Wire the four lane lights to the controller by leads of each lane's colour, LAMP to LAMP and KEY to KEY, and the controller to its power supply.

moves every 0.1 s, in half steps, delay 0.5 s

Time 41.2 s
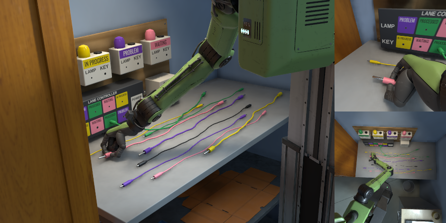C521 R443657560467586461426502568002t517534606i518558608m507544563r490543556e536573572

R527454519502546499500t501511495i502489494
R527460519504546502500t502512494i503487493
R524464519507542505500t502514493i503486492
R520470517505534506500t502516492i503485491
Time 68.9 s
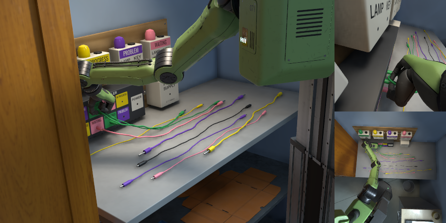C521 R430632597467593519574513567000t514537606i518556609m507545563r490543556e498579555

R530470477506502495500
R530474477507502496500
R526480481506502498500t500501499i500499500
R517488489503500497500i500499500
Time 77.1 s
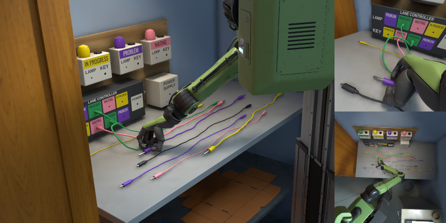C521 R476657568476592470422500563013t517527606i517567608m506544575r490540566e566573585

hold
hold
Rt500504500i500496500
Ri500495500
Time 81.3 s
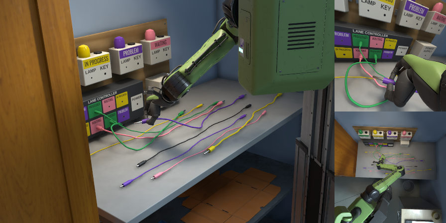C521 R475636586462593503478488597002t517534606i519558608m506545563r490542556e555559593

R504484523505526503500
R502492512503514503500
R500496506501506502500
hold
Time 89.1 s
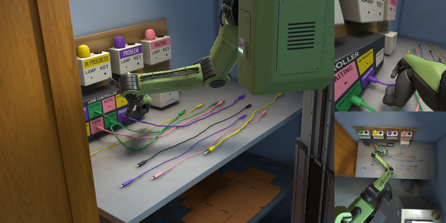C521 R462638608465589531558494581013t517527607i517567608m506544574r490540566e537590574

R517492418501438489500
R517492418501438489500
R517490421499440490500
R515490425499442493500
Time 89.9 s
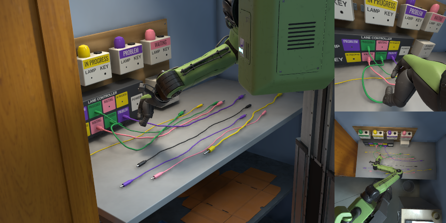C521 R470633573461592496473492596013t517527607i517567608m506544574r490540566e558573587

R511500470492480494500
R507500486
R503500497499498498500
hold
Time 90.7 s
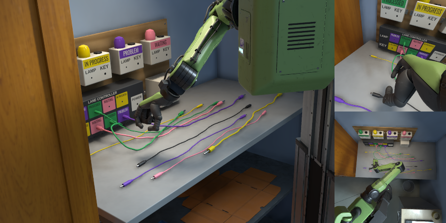C521 R476630551477593471427503568013t517527607i517567608m506544574r490540566e547547597

R500532500e502534499
R500546500e514556498
R499554498e529574494
R499554498e526572494
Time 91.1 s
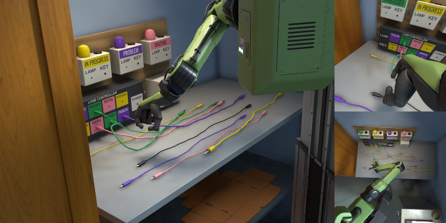C521 R476630551478593471426503568013t517527607i517567608m506544574r490540566e546546597

R499550498e510556497
R499542498e490534503
R499530498e462504508
R499514498e470494504
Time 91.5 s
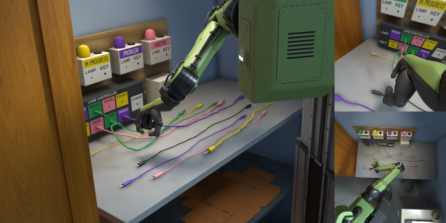C521 R476636551478593471426503568013t517527607i517567608m506544574r490540566e547553597

hold
hold
hold
hold
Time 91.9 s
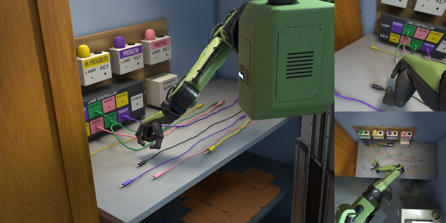C521 R476647551477593471426503567013t517527607i517567608m506544574r490540566e550566596

hold
hold
R502500499
hold
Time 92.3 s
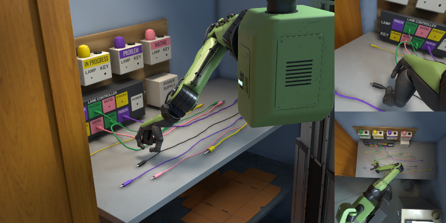C521 R476649551478593471426503568013t517527607i517567608m506544574r490540566e546565597

hold
hold
R494502492497496503500t500502499i500498499
R487506485494494508500t501506498i501495498m500500498r500500498
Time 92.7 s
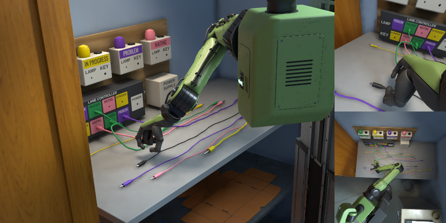C521 R476649551478593471426503568013t517527607i517567608m506544574r490540566e546565597

R485506479493494511500t500503499i500498499m499500500r500500499
R484506477493494511500t501506498i501495498m500500498r500500498
R486510480495494509500t500498501i500502501m500500501r500500501
R488518486495496507500
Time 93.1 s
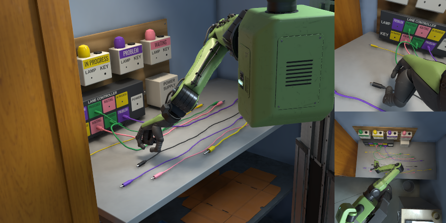C521 R476649551478593471426503567013t517527606i517567608m506544574r490540566e546565597

R494524492497498505500i499503502m500500502
R497526497
R500524497
R499522498
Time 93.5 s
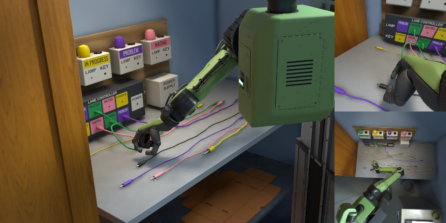C521 R473650547473590466423502564007t518531605i518564606m506543573r490540565e556577594

R499518498498500501500
R500512500
R500506500
hold
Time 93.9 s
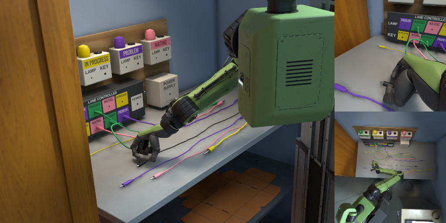C521 R472655545471588463422500562010t518529606i517566608m506543574r490540566e563589588

hold
R500504500t500504500i501496500
R500506500t500505500
Ri501495500
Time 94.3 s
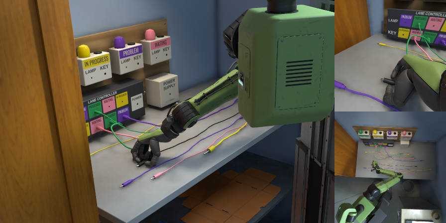C521 R472658545470588462422500562010t518529606i517566608m506543574r490540566e566594584

R501506502i500496501
Ri500496501
Rt499501501i500496501
Rt499502500i500496500
Rt499498500i500498500
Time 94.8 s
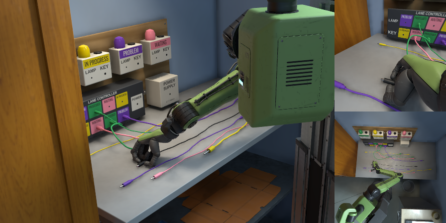C521 R472658545470588463422500562007t518531606i518563607m506543574r490540566e567595584

Rt499501499i500498499m500500499
Rt500504498i501496498m500500497r500500497
R501498502t500508497i501493497
R501488502m500500497r500500497
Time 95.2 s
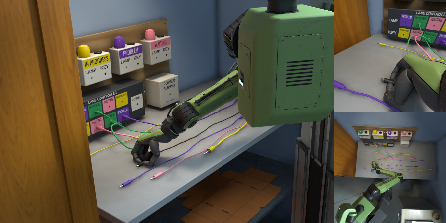C521 R472658545470588463422500562002t518534606i519559608m506543574r490540566e567595584

R500478500t500506498m500500497r500500497
R500474500t500503499i500497499m500500497
R501464502500500497500m500500497r500500497
R501456504502502496500m500500497r500500497
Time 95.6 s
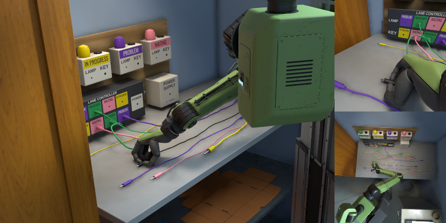C521 R472658545470588463422500562001t518534605i519557607m506543573r490541565e567595584

R499456514506510495500m500500497r500501498
R501458526509520495500m500501498r500501498
R501458541516530497500
R500456560520538502500m500501499r500501499
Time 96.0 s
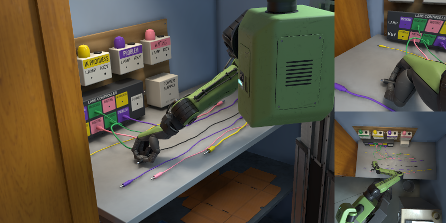C521 R472656545470588463422500563000t518535606i519556607m506543570r490541562e564589587

R501454570524544506500t501504498i501496498
R502454571525544511500t501505498m500500498r500501499e463464502
R504456570522540513500t501506497i501495497m500500498r500501499e474478501
R503462563519536513500i501494496e487488500
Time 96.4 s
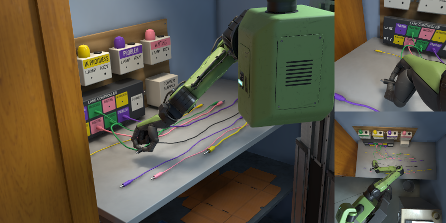C521 R472646548471590468427501568001t517535606i518557608m506544566r490541558e551573595

R502468553517530511500t500507497i501493496r500500499
R502474540513522510500
R501484523508512506500i501494497
Rt501504498i501496498
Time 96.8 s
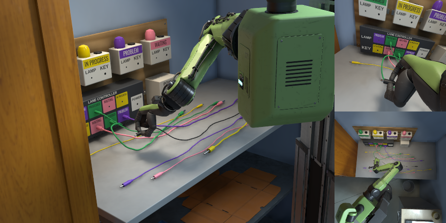C521 R471638561463592489447488584001t518535606i519557608m506545565r490542557e541562597

Rt501503499i501497499
Rm500500501r500500501
R501500504500502500500t500503499
R504502523503512503500i500496498m500500502
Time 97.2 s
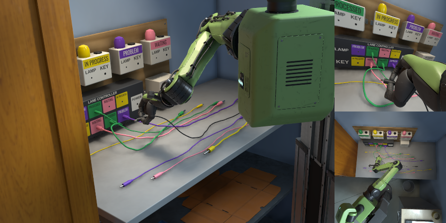C521 R471630574454588512472472592000t517535606i519556607m506545563r490543556e539560597

R509504545504526507500
R514508564503536510500
R516508572505542512500
R522510579507548512500
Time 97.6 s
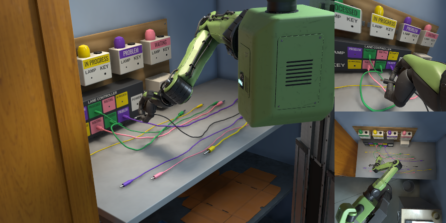C521 R471629576453587514474471592001t518535606i519557608m506545563r490543556e538559597

R524512584507552512500
R525512589509556511500
R522512589509558508500t501504498
R520514585507556505500t501505498i501495497m500500499
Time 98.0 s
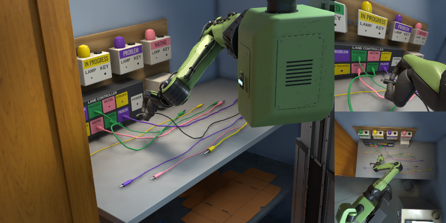C521 R473630584452585524490468594001t517535606i518557608m506545565r490543557e543565597

R514516582504552502500t500506497i501494497m500500498r500500499
R502518574499544498500t500507497i501493496
R486518564493534498500
R470516554489522499500t501508496i502493496
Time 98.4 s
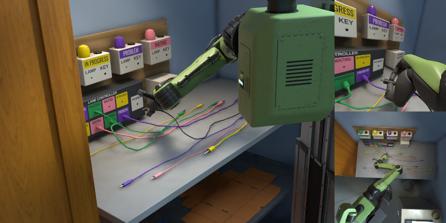C521 R478632603458579544528465589001t517535606i518557608m506545565r490543557e549578594

R459514545486512499500i501492496
R460510536486504499500
R468508527490502501500i501492496
R483504514
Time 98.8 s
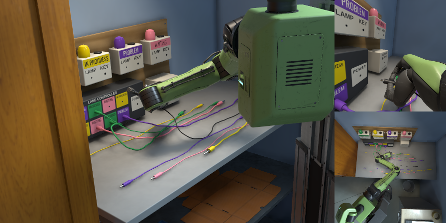C521 R481636621477578558559464572000t517535606i519556608m506545563r490543556e546591588

R495500504498500501500t501506497i502493496
Rt501504499i501496498
Rt501503499
Rt500503499m500500501r500500501
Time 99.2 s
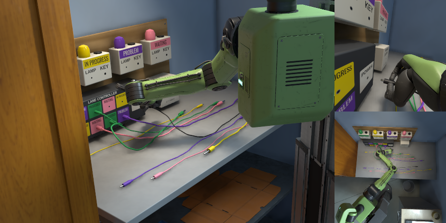C521 R475639630485583553567469567000t517535606i519556608m506545563r490543556e537597583

hold
Rm500500502
R497500500
R490498506498500501500
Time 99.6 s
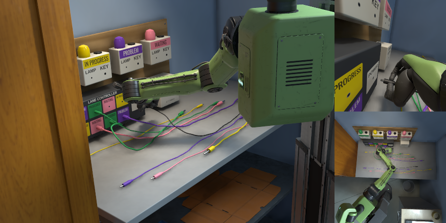C521 R472640632485585550568472568000t518535606i519556608m506545563r490543556e534597582

R485498513497500503500
R483498514497498503500
R485500510498498504500
R491500508
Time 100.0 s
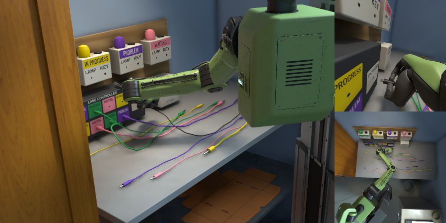C521 R472640632485585550568472568001t517535607i519556608m506545564r490543557e534597582

R494500505498500501500
R497498503
hold
hold
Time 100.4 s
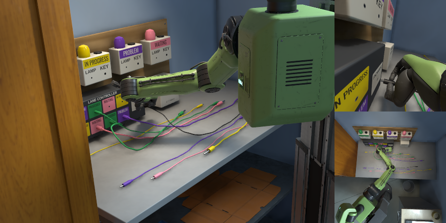C521 R469640634484586549568474569001t517535607i519556608m506545565r490543557e532597582

Rt501507497i501494497r500499501
R498500501t502511494i502490494
R495500504t502512493i502489493m500500499r499500500
R494500505500500503500m500500498r500501499
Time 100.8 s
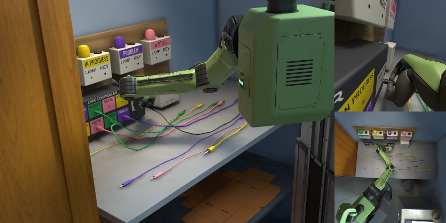C521 R467640636482586548568476569001t517535607i519556608m506545565r490543557e531597581

R494500502t502514492i502486491
Rt503517491i502484490r500501499
Rt503519489i503482488
Rt504521487i505480486r500500499
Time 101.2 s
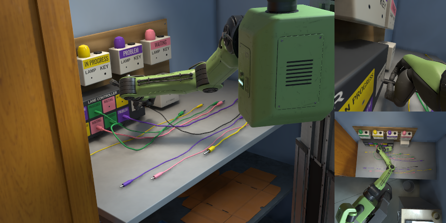C521 R467640636482586548568476569000t518535606i519556608m506545565r490542558e531597581

R497500503t504524484i505478483
R492500506500500503500
R488500510500498506500i505477482
R485500513500498506500
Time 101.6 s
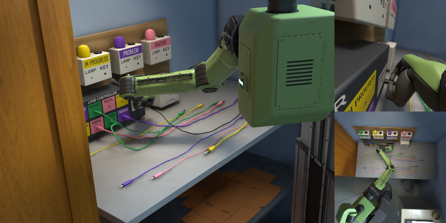C521 R467640636481586548568477569000t517536606i518556608m506545563r490543557e530597581

R483498514498498504500
R486498512
hold
hold
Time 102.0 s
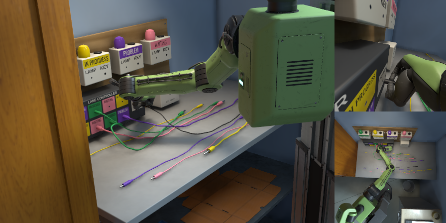C521 R466640636481586547568477569000t517536606i518557608m506545563r490543556e530597581

R495500507500500500500t503512493i503487492
R501500502502500499500t501500500i500499500
Rt500498500i500501500
R500498497502500499500t500497500i500503500
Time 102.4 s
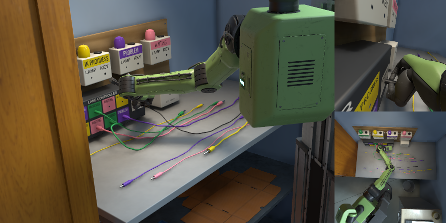C521 R465640637478586547569479570000t515537606i518557609m506545563r490543556e529597581

R508482485505502496500t500496500i500504500
R520464470509504495500t500493501i499509499m500499503r500499502
R529458463510504494500t501494500m500500506r500498506
R530464464510504494500m500498507r500498508
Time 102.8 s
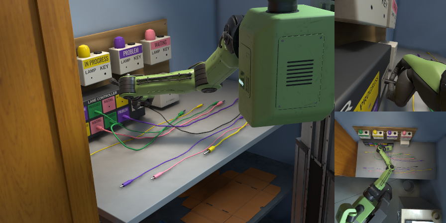C521 R465640637478585548569479569000t515536606i518557609m506545563r490543556e530597581

R519480476t502498500m500500506r500498506
R506494492m500500505r500499505
Ri500499500
Rm500500503
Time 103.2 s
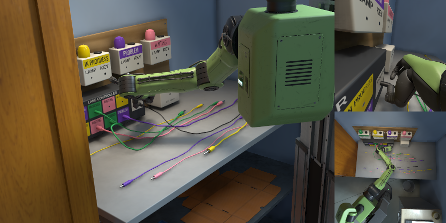C521 R468635633481584552569474567009t515530606i518564608m506544565r490542557e532596582

R499498496500498500500
R488494471496488495500
R477490444492476491500
R467486420489466491500
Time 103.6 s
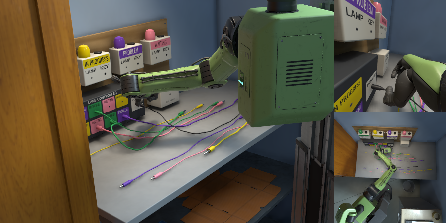C521 R471632630484582555569470565013t517527606i517568608m506543572r490540565e535594584

R463482406488460489500
R460480393487452490500
R458478384485448492500
R457478380484446493500
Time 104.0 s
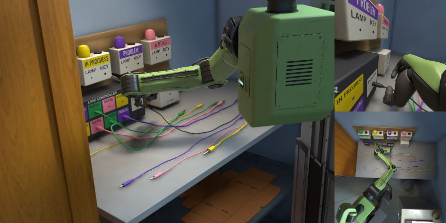C521 R470631626483583552565470570013t517527606i517567608m506543574r490540566e535594584

R455476378484446493500
R454476377484446493500
R456474375482448494500
R456474375485448494500
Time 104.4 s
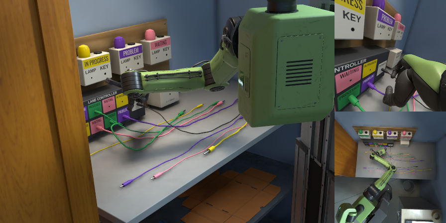C521 R462627605475589538537473589013t517527606i517567608m506543574r490540566e536597583

R455476378486448496500
R458476384489450496500
R461476392489454496500
R465478402492458496500
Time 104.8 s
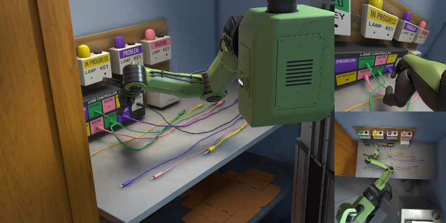C521 R453622578469594516499483598013t517527606i517567608m506543574r490540566e533604577

R468480412493462498500
R474484428496470498500
R481488446496478498500
R490494469497488500500
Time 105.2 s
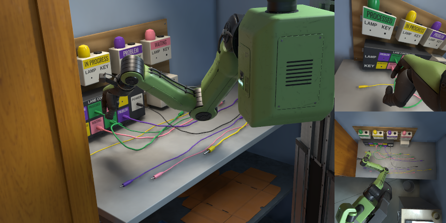C521 R444617553470595496462492592013t517527606i517567608m506543574r490540566e524614562

hold
hold
R502500499500500500500
B500500499
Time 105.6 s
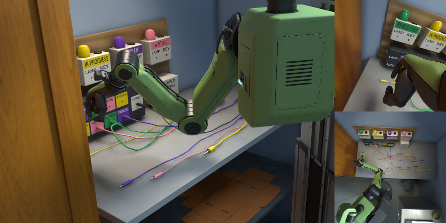C521 R439613537474595485442497581013t517527606i517567608m506543574r490540566e514619547

B500500492
B500500478
R501500502 B500500462
R501500504 B500500448
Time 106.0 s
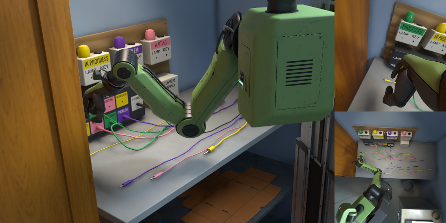C521 R437612533475595483438498578013t517527606i517567608m506543574r490540566e512620544

B500500437
R501500502 B500500430
B500500427
B500500427
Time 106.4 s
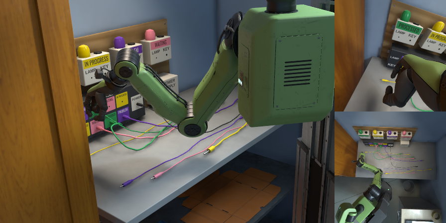C521 R440612538475595484441498580013t517527606i517567608m506543574r490540566e514620545

B500500432
B500500440
B500500452
B500500466
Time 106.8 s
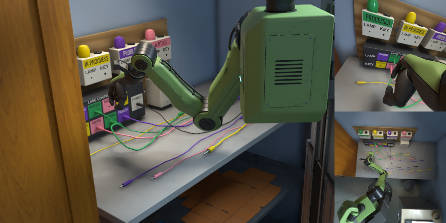C521 R454612562472595489457498590013t517527606i517567608m506543574r490540566e528619555

R499498498 B500500482
hold
R497500497
R499500498
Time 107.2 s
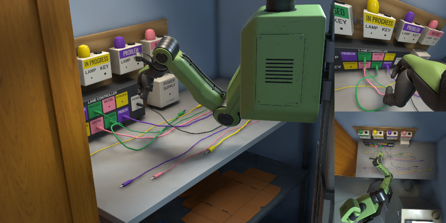C521 R474612583470595495475498597013t517527606i517567608m506543574r490540566e545620562

hold
hold
R474512488497490500500
R446526473494480500500
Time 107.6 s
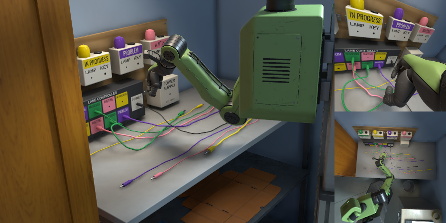C521 R479612588470595496480498598013t517527606i517567608m506543574r490540566e551620564

R423536461492472499500
R410540455493468501500
R401546450494464502500
R397548446497462503500
